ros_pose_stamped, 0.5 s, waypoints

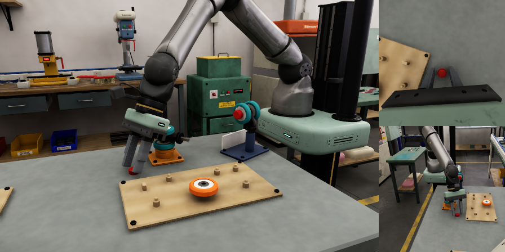R 671 240 22, 39 16 -91, 40 -92 0, 35. Camera 738 820 285, -32 -90 -29, -94 34 -2
pose: {position: {x: 0.6709, y: 0.2395, z: 0.0219}, orientation: {x: -0.956, y: -0.197, z: -0.212, w: 0.041}}
gripper: {position: 0.0351}

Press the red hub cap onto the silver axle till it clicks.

pose: {position: {x: 0.6707, y: 0.2392, z: 0.0391}, orientation: {x: -0.955, y: -0.194, z: -0.220, w: 0.045}}
